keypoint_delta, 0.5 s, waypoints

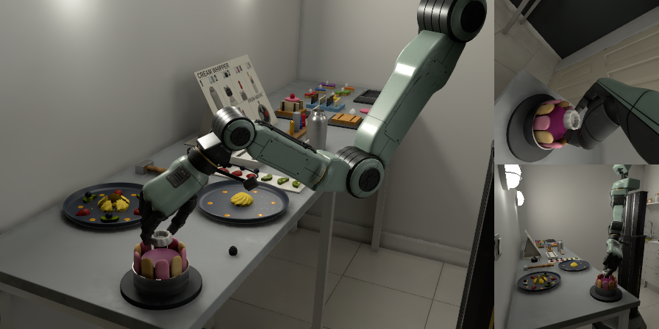R -159 547 1009, -30 91 30, -70 0 -72, 26, tips 19 24 148, 20 84 150, 8 53 78, -13 50 70. Base. Camera 672, 1 36 93, 100 -3 0

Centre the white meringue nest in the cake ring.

R499523503490500489511500510t501507499i501493499m500500500r500501499 B500500500
